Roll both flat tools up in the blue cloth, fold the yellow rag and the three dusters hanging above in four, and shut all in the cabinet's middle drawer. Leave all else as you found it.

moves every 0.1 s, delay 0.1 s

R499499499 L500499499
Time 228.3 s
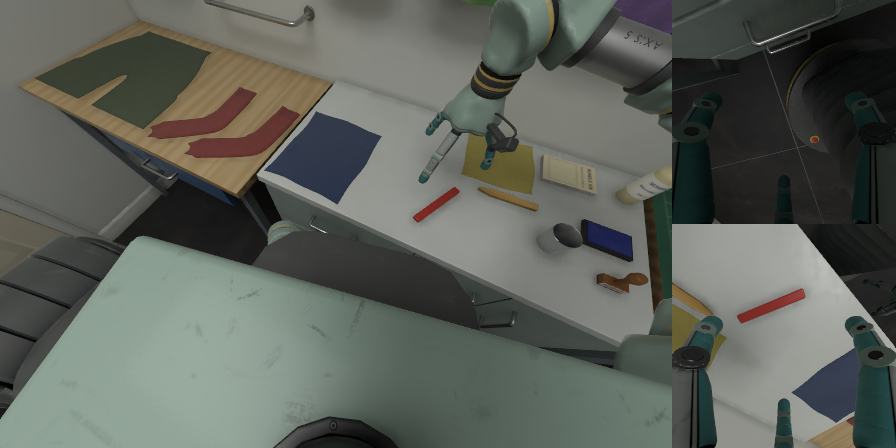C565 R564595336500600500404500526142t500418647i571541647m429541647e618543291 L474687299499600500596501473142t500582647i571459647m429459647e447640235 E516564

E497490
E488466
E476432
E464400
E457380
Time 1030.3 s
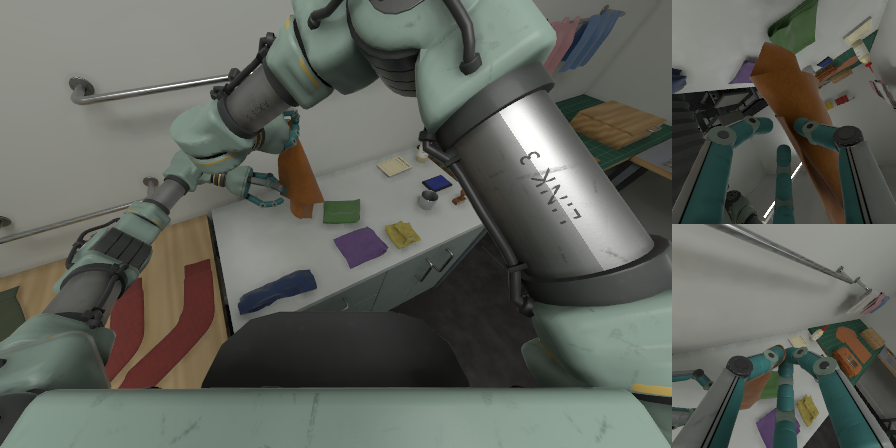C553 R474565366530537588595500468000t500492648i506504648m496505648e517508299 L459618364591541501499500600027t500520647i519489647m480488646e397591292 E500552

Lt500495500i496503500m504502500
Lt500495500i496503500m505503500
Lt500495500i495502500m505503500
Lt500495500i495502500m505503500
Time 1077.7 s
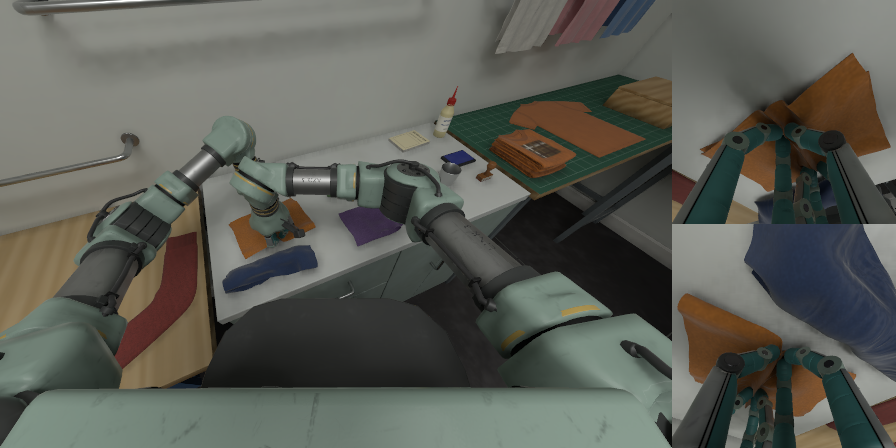C552 R459634337493599514412500452005t500487647i507506646m491505647e533574319 L447634359508599486588500547003t500509647i507493646m492494647e407588307 E500552

Rt500506498
Rt500506498
Rt500506498
Rt500507497
hold
Rt500507497
hold
Rt500501499i497495500m505496499 Lt500500499i498504501m504504500
hold
Ri501498500m505496499 Lt500499500i497504501m505504500
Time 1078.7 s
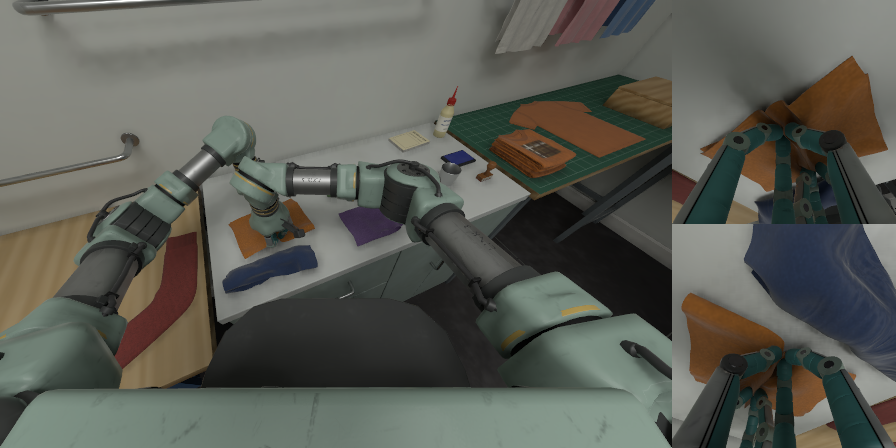C552 R459634337492599514412500452003t500487647i506506647m493504647e533574319 L447634359507599486588500547002t500511647i506495647m492495648e407588307 E500552

Rt500502499m506497499 Lt500499500i496504500m506504499
Rm506497499 Lt500498499i499502499
Rt500506497i495495497m506497496 Lt500491496i490507494m512507493
Rt500512494i487491492m514493490 Lt500484492i483511488m519511486
Rt500518490i480487486m520489484 Lt500480489i478513483m524514481
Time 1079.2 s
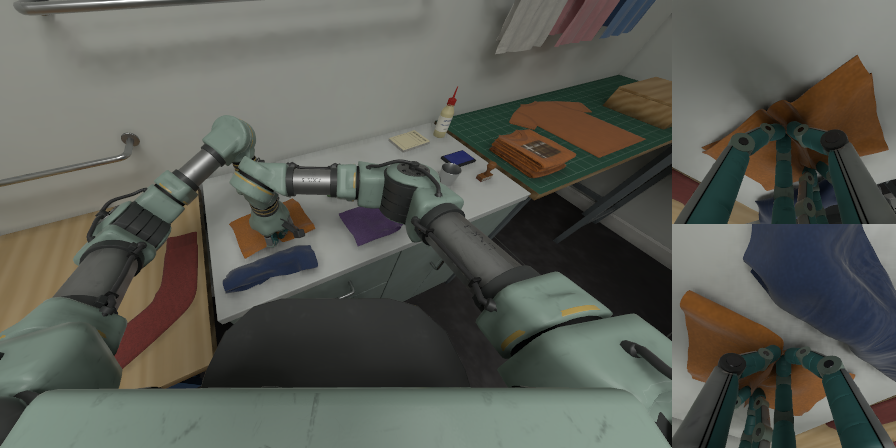C552 R459634337492599514412500452001t500488647i506505646m496502647e533574319 L447634359507599486588500547000t500511647i505496647m495496648e407588307 E500552

Rt500518490i480487485m521488484
Lm523514482
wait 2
R502498499 L501498499
R502495499 L502495499
R503491500 L502491499
R503488500 L502488499
R503486499 L502485499
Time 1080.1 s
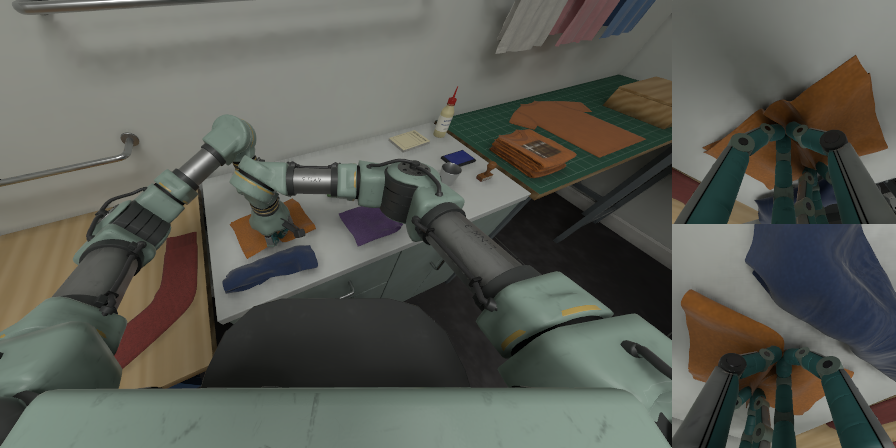C552 R460633337493599514412500452000t500488647i506505646m496502647e534573319 L448633359507599486588500547000t500511647i505496647m495496648e407587308 E500552

R503485499 L503485499
R503485500 L503485500
R503486500 L503486500
R503488500 L503487500
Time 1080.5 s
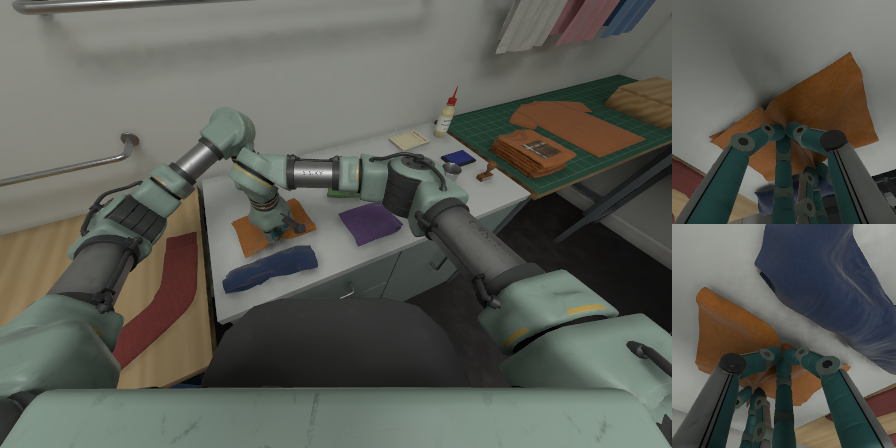C552 R460628337493599514412500452000t500488647i506504646m496502647e534570320 L448628359507599486588500547000t500511647i505496647m495496648e407584309 E500552

R502489500 L502489500
hold
L501495499
hold
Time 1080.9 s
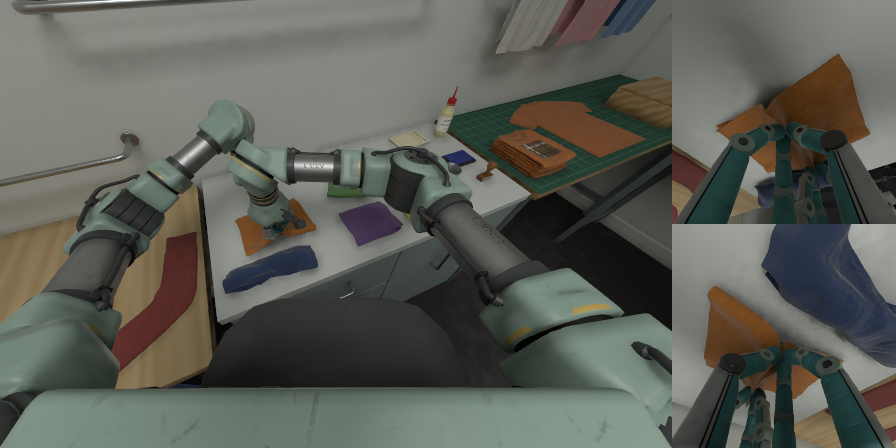C552 R461625337493599514412500452000t500488647i506504646m496502647e535568320 L449626359507599486588500547000t500511647i505496647m495496648e407582309 E500552

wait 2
R502494499 L502494499
R502489499 L502489499
R502484499 L502484499
R502483499 L501482499
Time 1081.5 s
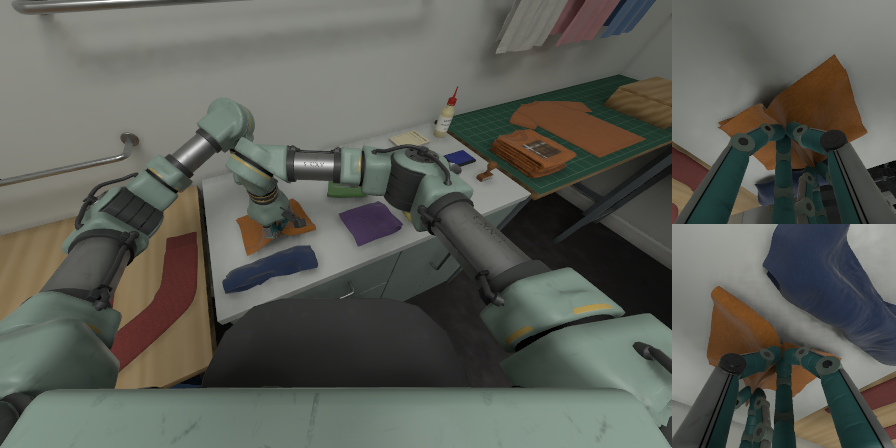C552 R461624337492599514412500452000t500488647i506504646m496502647e535567320 L449624359507599486588500547000t500511647i505496647m495496648e406580310 E500552

R502482499 L501481499
R502482499 L501481499
R502483499 L502483499
R502485499 L502484500
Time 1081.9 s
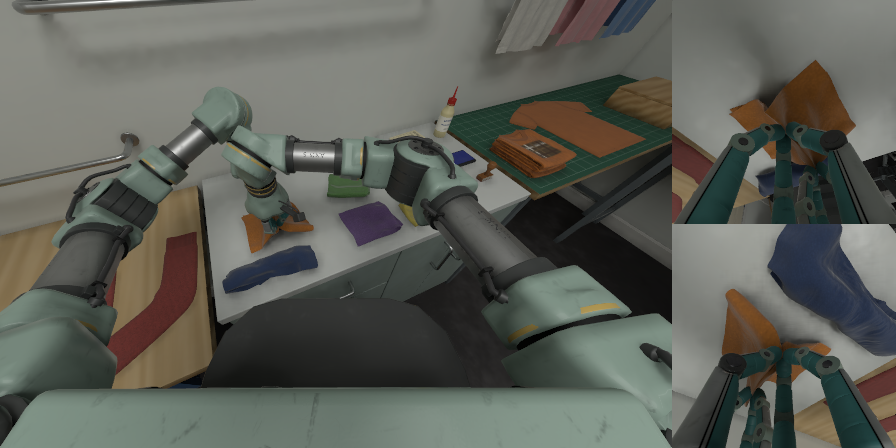C552 R461618338493599514412500452000t500488647i506504646m496502647e535563321 L449618359507599486588500547000t500511647i505496647m495496648e406576310 E500552

R502489499
L501493499
hold
hold
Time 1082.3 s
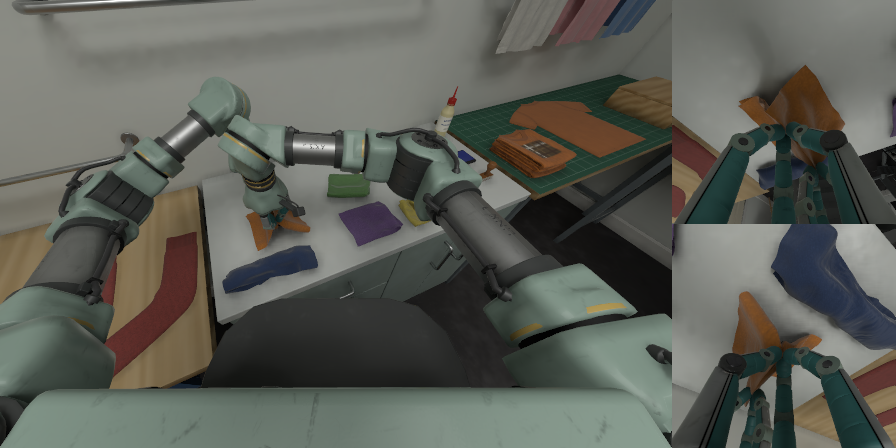C552 R461615338493599514412500452000t500488647i506504646m496502647e535561321 L449615360507599486588500547000t500511647i505496647m495496648e406574311 E500552

hold
R501496498 L501496499
R501493498 L501493499
R501487498 L501487499
R501483499 L501482499
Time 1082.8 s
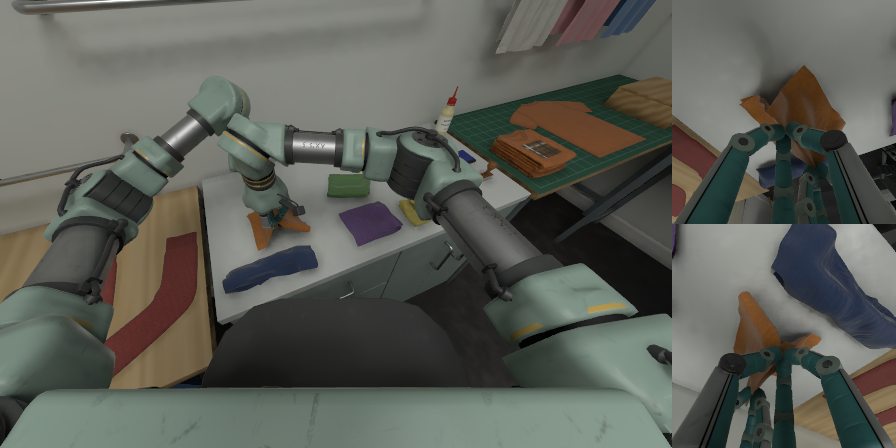C552 R461614337493599514412500453000t500488647i506504646m496502647e535560321 L449615360507599486588500547000t500511647i505496647m495496648e406572311 E500552

R501478499 L501477499
R501475499 L501474498
R501474499 L501473498
R501475499500499500500 L501475499500499500500
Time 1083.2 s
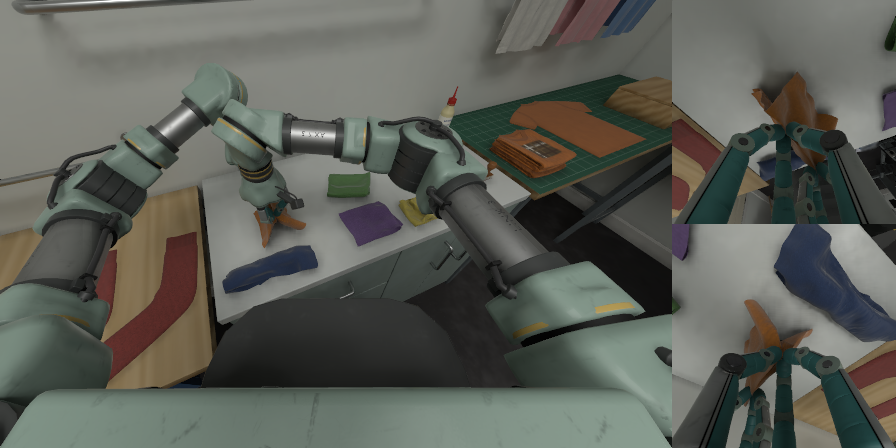C552 R461609338493599514412500452000t500488647i506504646m496502647e535556321 L449609360507599486588500547000t500511647i505496647m495496648e405568312 E500552

R501478502501496498500 L500478501501495498500
R503481505502492496500 L499481503502491496500
R504484509504488495500 L497483505504488495500
R505486513504487495500 L496485508504487495500
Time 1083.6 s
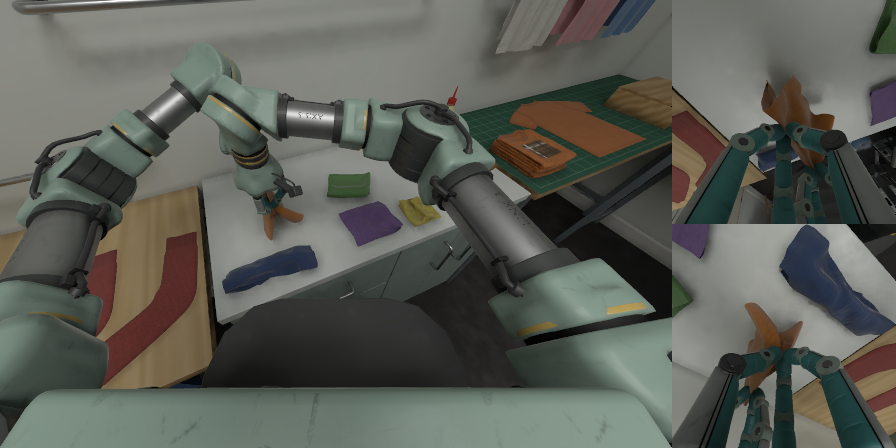C552 R461601339494599515415503448000t500488647i506504646m496502647e534549321 L449601360511599488585497552000t500511647i505496647m495496648e403563311 E500552

R506488517504486495500 L495487510504487495500
R507490520504486495500 L495490511504486495500
R508493520505486495500 L495493510505486495500
R507495519505486495500 L496495509505486495500e493503496
